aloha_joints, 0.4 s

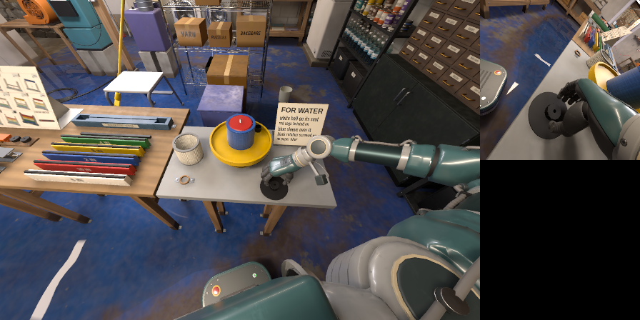R joints 86 86 -113 117 110 -40 -57, 374 -256 46, -1 0 -100, 34 94 0, 52, tips 15 13 124, 21 80 125, 4 81 125, -12 81 122, -27 83 109. Torso joints 646. Base. Camera 122 -28 599, 58 -18 -80, -31 -95 0
[1.506, 1.502, -1.978, 2.047, 1.918, -0.702, -0.990, 0.54, 0.015, 0.013, 0.124, 0.021, 0.080, 0.125, 0.004, 0.081, 0.125, -0.012, 0.081, 0.122, -0.027, 0.083, 0.109, 0.646, 0.000, 0.000, 0.000]

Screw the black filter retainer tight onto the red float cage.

[1.455, 1.472, -1.999, 2.014, 1.928, -0.639, -1.033, 0.55, 0.015, 0.013, 0.124, 0.021, 0.080, 0.125, 0.004, 0.081, 0.125, -0.012, 0.080, 0.122, -0.027, 0.082, 0.109, 0.646, 0.000, 0.000, 0.000]
